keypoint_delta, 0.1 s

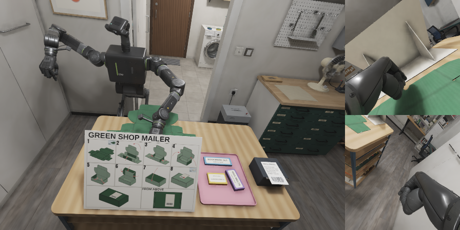R -678 548 985, 0 100 0, 1 0 -100, 0, tips 21 44 80, 18 48 125, 6 44 74, -10 40 66, -22 39 59. L -50 663 532, -13 79 -60, 6 61 79, 0, tips 21 -44 81, 18 -48 125, 6 -44 74, -10 -40 67, -22 -38 59. Base. Camera 1564, 6 61 79, 99 -10 0

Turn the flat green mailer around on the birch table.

R500500500t500499500i500500500m500500500r500500500l500500500 L514509486501499498501499498t499500500i500499500m500500500r500500501l500500500 B500500500
